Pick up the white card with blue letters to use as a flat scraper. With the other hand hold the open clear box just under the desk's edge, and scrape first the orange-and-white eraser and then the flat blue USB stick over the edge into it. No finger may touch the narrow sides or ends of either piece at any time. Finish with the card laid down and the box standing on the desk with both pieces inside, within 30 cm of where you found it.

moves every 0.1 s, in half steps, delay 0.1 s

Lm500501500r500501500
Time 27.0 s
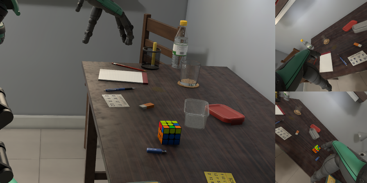C519 R478566554500600500593500537096t515488623i521606624m504606625r487607622l472604602e376532525 L460566673499600501408500462096t515512623i521394624m504394625r487393622l472396602e396534737

R500504502t500506501i500494501m500494500r500494500l500496502 L502502501500502500500t500494501i500506501m500506500r500506500l500504502
R504512507501500498500t500511501i500489501m500488500r500488500l500491504 L507508502502504500500t500489501i500511501m500512500r500512500l500509504
R510526514501502496500t500511501i500488501m500488500r500488500 L516518504503510497500t500489501i500512501m500512500r500512500
R516540521502502493500t500512500i500488500m500488500r500488500 L526526506505516495500t500497500i500501500m500500501r500506500l500504502
R522558529502504491500t500512500i500489500m500488500r500488500l501495503 L537536509504522493500t500487501i500506501m500502500r500505500l501504502
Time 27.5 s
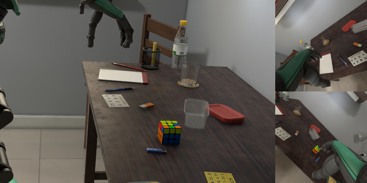C519 R480569556502600500593498536079t515499624i521593626m504594625r488594622l472596606e376533525 L463568674501600502406501466080t515501624i521406626m504406625r488406622l472404606e397535738

R530572536503504487500t500506500i500498500m500499500r500495500l501493503 L546546511506526492500t500497500i500502500m500504500r500502500
R540580542505506486500t501519499i500491500m500495500r500496500l501491502 L551556514508530492500t500498500m500504500r500502500
R548582543505506486500t500501500i500500499m500499500r500498500l500494501 L555558515510532489500m500500499
R556578543503508489500t500512499i500493499m500494499 L560560516510534489500t500487500i500505501m500503500e500536515
R565574543503510489500t499494500i500501500m500498500 L560562516510536489500t500500499i500501500m500502500e499534513
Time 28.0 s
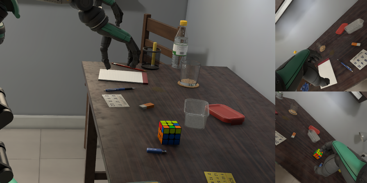C519 R490588565512599503594488532054t515515624i521583625m504585625r488585622l473586609e382532524 L475580677509599508401509490074t515496625i521408626m504407625r488409622l473407608e397543741

R576566540504514491500t500495500 L560562516510536489500t500495500i500503500m500503500e501536510
R585562540504514493500 L560562516509536487500t500507500i500499499m500501500l500501501e502538508
R588558539502516493500 L562560515507534488500
R588556539502516493500 L560562516508534490500l499500500
R588550544502518493500 L560562518510536489500m500499500l500499500
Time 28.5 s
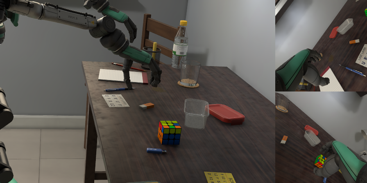C519 R509604576518598504596482521058t515510624i521583625m504584625r488584622l472586609e405540524 L491596681520597512404517522071t515496625i521410625m504410625r488409622l473409609e398552743

R587542550500520494500 L560562516509536487500
R585534559500524494500 L558560516509534487500
R583526566501526496500 L555558515508532490500
R578522571499526496500 L549548514506528490500
R575518576498526499500 L540540512506524492500
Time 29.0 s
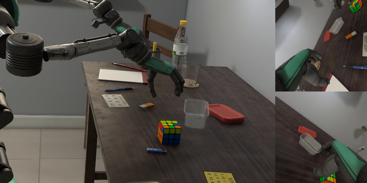C519 R530614590522598502598478504058t515510624i521583625m504584625r488584622l472586609e427575532 L505611685531594512416521550072t515497625i521410625m504409625r488409622l473408608e401561741

R568516571498524499500 L530530511505518495500e511512485
R561516561500520498500 L520520507503512495500e511506487
R551518545500516498500 L511510503
R541520531500510500500
R529516517500506500500
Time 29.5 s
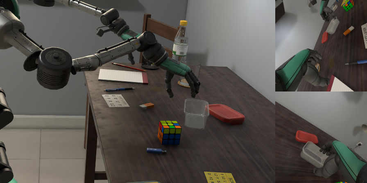C519 R546618605522597497597478488058t515510624i521583625m504584625r488584622l472586609e443591556 L511617687536593511423523560072t515497625i521410625m504409625r488409622l473408608e403565737

R518512508
R509506502500502498500
hold
hold
hold
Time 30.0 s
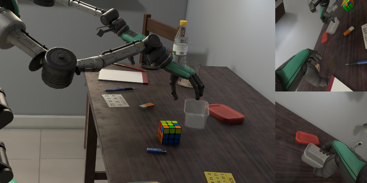C519 R549621606522597497596477486058t515510624i521583625m504584625r488584622l472586609e445592562 L511617687536593511423523560072t515497625i521410625m504409625r488409622l473408608e403565737

hold
hold
R500498498
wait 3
R498506499t500504500i500497500m500497500r500497500l500496500
R495514497t500505500i500495500m500495500r500495500l500494500
R493524496t500505500i500495500m500495500r500495500l500495500 L500500500
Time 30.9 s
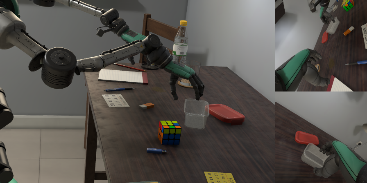C519 R549621606522597497596477486057t515511624i521582625m504583625r488583622l473585609e445592562 L511617687536593511423523560072t515497625i521410625m504409625r488409622l473408608e403565737

R495528495t500504500i500495500m500495500r500495500l500495500e496504493
R499532496t500504500i500495500m500495500r500495500l500495500e497504497
R503530497t500504500i500495500m500495500r500495500l500495500e499504502
R504528501t500504500i500495500m500495500r500495500l500495500e500508506
R504528499t500504500i500495500m500495500r500495500l500495500
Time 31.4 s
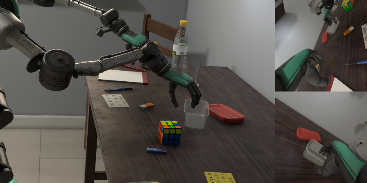C519 R548628605522597497596477486041t515518624i521574625m504575625r488575622l472576609e444593561 L511617687536593511423523560072t515497625i521410625m504409625r488409622l473408608e403565737

R502524501t500504500i500495500m500495500r500495500l500495500
R502516500t500504500i500495500m500495500r500495500l500495500
R502508500t499504500i500495500m500495500r500495500l500495500
Rt499504500i500494500m500495500r500495500l500495500
Rt500505500i500494500m500495500r500495500l500495500
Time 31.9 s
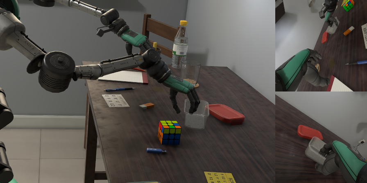C519 R549633605522597497596477486027t515524624i521566626m504567625r488567622l472568609e444595562 L511617687536593511423523560072t515497625i521410625m504409625r488409622l473408608e403565737

Rt500505500i500494500m500495500r500495500l500495500
Rt500505500i500494500m500495500r500495500l500495500
Rt500505500i500494500m500495500r500495500l500495500
Rt500505500i500494500m500495500r500494500l500495500
Rt500505500i500494500m500494500r500494500l501495500
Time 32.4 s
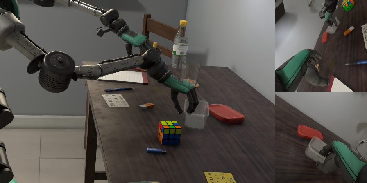C519 R549633605522597497596477486012t515531624i521557626m504559626r488559622l472560609e444595562 L511617687536593511423523560072t515497625i521410625m504409625r488409622l473408608e403565737

Rt500505500m500494500r500494500l501495500
Rt500505500i500498499m500495500
Rt500505500i500499499l500498500
Rt500504499i500495499m500499499r500495499l500495500
Rt501509497i499492498m500498498
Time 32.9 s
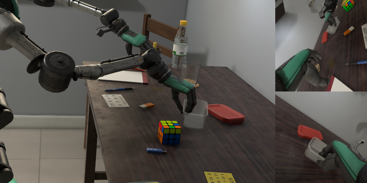C519 R549633605522597497596477486000t515537625i521552626m504552626r488552622l473553609e444595562 L511617687536593511423523560072t515497625i521410625m504409625r488409622l473408608e403565737

Rt501514494i499489496m500496497r500498499
R498496500t501515494r500498499
R498492500t501516494i499489496
R500482500i499490496m500497499
R500472500i499489496
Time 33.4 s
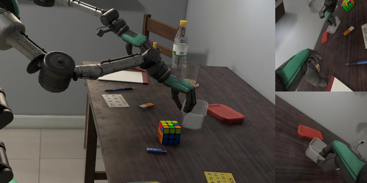C519 R549633605522597497596478486000t515537624i521551626m504550624r487549621l472549609e444595562 L511617687536593511423523560072t515497625i521410625m504409625r488409622l473408608e403565737

R500464500t501515495r501499500
R500464500
R500470500
R498480500
R498490500
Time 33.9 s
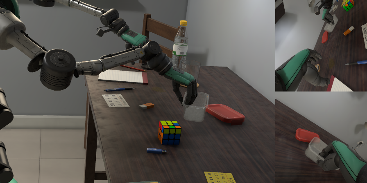C519 R549626605522597497596477486000t515537625i522550625m504550625r488549622l472549609e444593561 L511617687536593511423523560072t515497625i521410625m504409625r488409622l473408608e403565737

hold
hold
hold
R497498505500498500500
R493498514500492500500i498491496m501499499l501499500
R488500526498486499500
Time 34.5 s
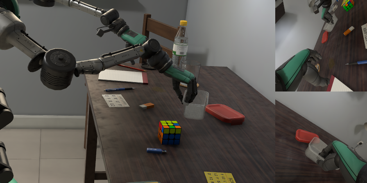C519 R549624606522597497597478487000t515537625i522550625m504550625r488549622l472549609e445593561 L511617687536593511423523560072t515497625i521410625m504409625r488409622l473408608e403565737

R484500535498480499500
R479500547498472500500i499493497m500499500
R475498556500468500500
R471498565500464498500
R470498568498462499500e499496496
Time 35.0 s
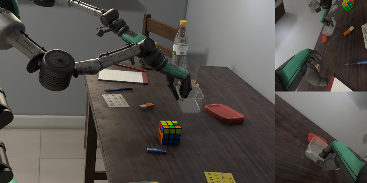C519 R544625617523597500597477508000t515536625i521549625m504550625r488549622l473549610e444593561 L511617687536593511423523560072t515497625i521410625m504409625r488409622l473408608e403565737

R470498568498460499500
R470496568498460499500
R470498570500460500500
R470498570500460500500
R470500568498460500500
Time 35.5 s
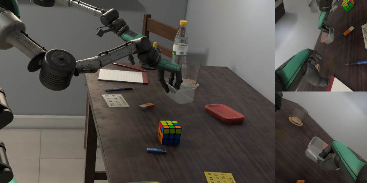C519 R537625634522597506589477540000t515536625i521549625m504550625r488549622l473549610e444593561 L511617687536593511423523560072t515497625i521410625m504409625r488409622l473408608e403565737

R470498570498460499500
R472498569500460498500
R470498568500460498500t501517494i500494498l502499499
R471502563498462499500
R474504560498466500500
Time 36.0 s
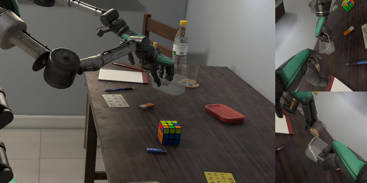C519 R530625651520597512569477569000t515536625i521549625m504550625r488549622l473549609e447594567 L511617687536593511423523560072t515497625i521410625m504409625r488409622l473408608e403565737

R480510551500470500500t501517494i499492497l500500499
R483514539500476500500
R488516526500484498500
R492516517500490500500r500498499l500501500
R496520507
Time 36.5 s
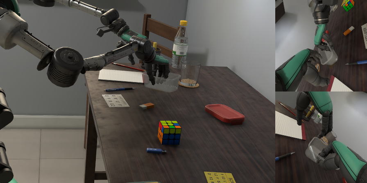C519 R526628662518597514553478582000t515537625i522550626m504550625r488549622l473549608e448594573 L511617687536593511423523560072t515497625i521410625m504409625r488409622l473408608e403565737

R499524502
R498522500
R498516500
hold
hold
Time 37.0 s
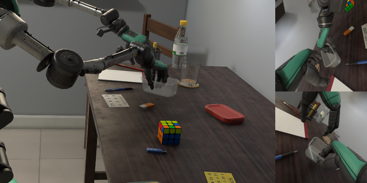C519 R525633663517597515552478582000t515537625i522550626m504550625r487549622l473550609e448596574 L511617687536593511423523560072t515497625i521410625m504409625r488409622l473408608e403565737

hold
Rt500509497i499496498m500499500r500499499
Rt500499500i500501500m500499500r500500501
Rm500501500r500501500l500501500
Rt500499500i500503501m500502500r500502500l500502500
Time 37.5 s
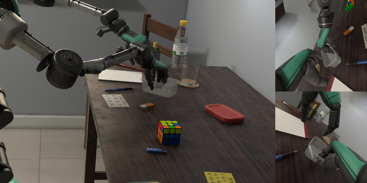C519 R525633663517597515552478582000t515534625i522549625m504550625r487550622l473550609e448596574 L511617687536593511423523560072t515497625i521410625m504409625r488409622l473408608e403565737

Rt500500499i500504501m500504500r500503499l500503500
Rt500499499i500505501m500504500r500503500l500503500
Rt500493499i501514500m500510500r500511500l500508500
Rt500487500i500520499m500513500r500516500l500512501
Rt500484500i500521498m500516500r500518500l500518501
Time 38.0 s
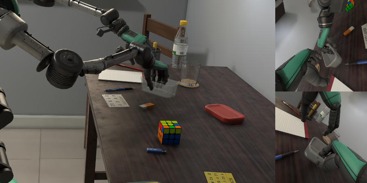C519 R525633663517597515552478582013t515530624i522557626m504559625r487558622l473557609e448596574 L511617687536593511423523560072t515497625i521410625m504409625r488409622l473408608e403565737

Rt500484500i499519499m500517500r500517500l499516501
Rt500484500i499517500m500518500r500518500l499520500
Rt500483500i500516500m500518500r500517500l500519499
Rt500486500i500514500m500516500r500516500l501516498
Rt500492500
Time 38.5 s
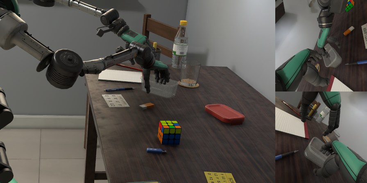C519 R525633663517597515552478582068t515504624i521587625m504586625r487587622l472588609e448596574 L511617687536593511423523560072t515497625i521410625m504409625r488409622l473408608e403565737

Rt500499500l500504498
Rm500501500
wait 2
R500498500
R500496498
R500488498
R497478497e504488491
R495468495500502500500
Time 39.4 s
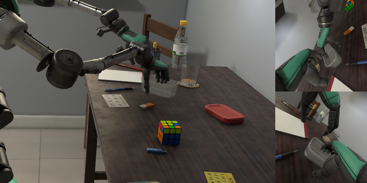C519 R525632662517597515552478582078t515500624i521593625m504593625r487594622l473591608e448596574 L511617687536593511423523560072t515497625i521410625m504409625r488409622l473408608e403565737

R489462490
R484460486499508502500
R477462481497512505500
R467470477498520507500
R460480471496526509500
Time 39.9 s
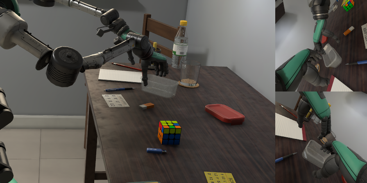C519 R522624660516598513557480580078t515500624i521593625m504593625r487594622l473591608e448593570 L511617687536593511423523560072t515497625i521410625m504409625r488409622l473408608e403565737

R450492467495530512500
R445500464493532514500
R443504463493536514500
R443504463493538514500
R443504463493536514500
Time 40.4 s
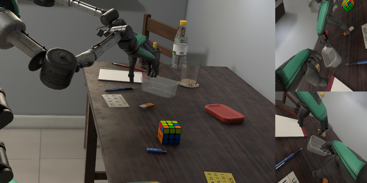C519 R510622651510599506577489563078t515500624i521593625m504593625r487594622l473591608e444592561 L511617687536593511423523560072t515497625i521410625m504409625r488409622l473408608e403565737

R443504463494536516500e490494478
R447508464493534514500e491494480
R453514469495532512500
R460522473495526512500
R468530479496520509500
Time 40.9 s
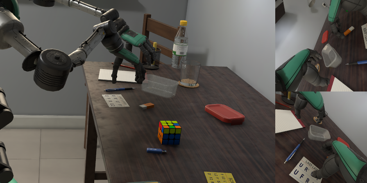C519 R496624642500600500593500537078t515500624i521593625m504593625r487594622l473591608e441592555 L511617687536593511423523560072t515497625i521410625m504409625r488409622l473408608e403565737

R478534487498512507500
R488534493497508505500
R495528497
R498524499
R498514500
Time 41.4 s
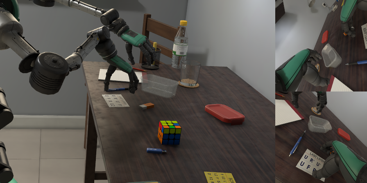C519 R491631639495600498596505526078t515500624i521593625m504593625r487594622l473591608e439594554 L511617687536593511423523560072t515497625i521410625m504409625r488409622l473408608e403565737

R500506500
R500500500
hold
hold
R499500496
R498502492
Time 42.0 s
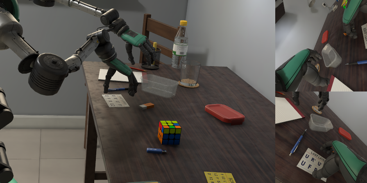C519 R491633639495600498596506526078t515500624i521593625m504593625r487594622l473591608e439595554 L511617687536593511423523560072t515497625i521410625m504409625r488409622l473408608e403565737

R498502490
R495502489500498500500
R496504493
R497508497
R500512498
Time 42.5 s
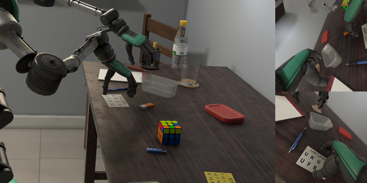C519 R490634637495600498596505527078t515500624i521593625m504593625r487594622l473591608e438594552 L511617687536593511423523560072t515497625i521410625m504409625r488409622l473408608e403565737

R500512498
R500512500
R500512500
R500512500
R500512500
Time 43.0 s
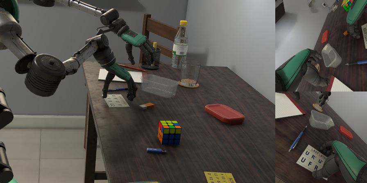C519 R490638637495600498596506527078t515500624i521593625m504593625r487594622l473591608e437595552 L511617687536593511423523560072t515497625i521410625m504409625r488409622l473408608e403565737

R500510500
R500510500
R500498500
hold
R500498500
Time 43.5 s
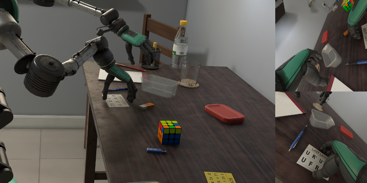C519 R490639637495600498596505527078t515500624i521593625m504593625r487594622l473591608e437595552 L511617687536593511423523560072t515497625i521410625m504409625r488409622l473408608e403565737

hold
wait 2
R496500499
R491500496
R480500493
R469502491
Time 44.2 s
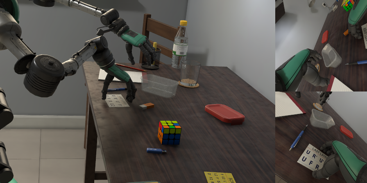C519 R489639636495600498596505527078t515500624i521593625m504594625r487594622l473591608e436595551 L511617687536593511423523560072t515497625i521410625m504409625r488409622l473408608e403565737

R461502491
R458500490
R458500488
R458500488m500499500
R458500488
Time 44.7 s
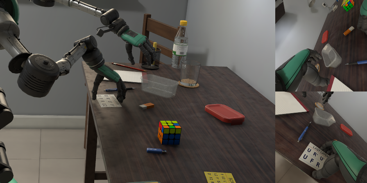C519 R480639634495600498596505527078t515500624i521593625m504594625r487594622l473591608e433594546 L511617687536593511423523560072t515497625i521410625m504409625r488409622l473408608e403565737

R460500488m500499500
R469500491
R480500493
R489500497
hold
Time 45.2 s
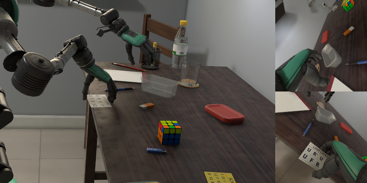C519 R472639632495600498596505527078t515500624i521593625m504593625r487594622l473591608e430592542 L511617687536593511423523560072t515497625i521410625m504409625r488409622l473408608e403565737

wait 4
R500502500
hold
hold
R494502500m500500501 L500502494500498500500
R487502497 L503504487500496500500
R483502496 L505508478500494500500
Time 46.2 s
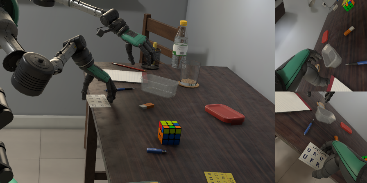C519 R472639632495600498596505527078t515500624i521593625m504594625r487594622l473591608e430592542 L511617687536593511423523559072t515497625i521410625m504409625r488409622l473408608e403565737

R484502496 L506508476500492500500
R498500499m500497500 L505510472500490500500
R513496503502500500500 L505508472500490500500
R511494501503502489500m500497500 L504506476500492500500
R498492499506504476500 L504504483500494500500
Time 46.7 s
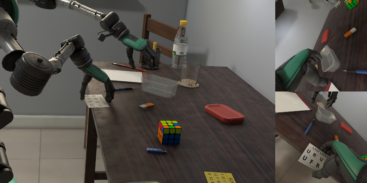C519 R471638631496600499596504527077t515500624i521593625m504593626r487594622l473591608e430591541 L513620680535593513419523554072t515497625i521410625m504409625r488409622l473408608e406566733

R478496495508504467500m500501500 L502502491
R472498495510502465500
R476502494510502465500
R483506496510502466500
R491508496508500473500
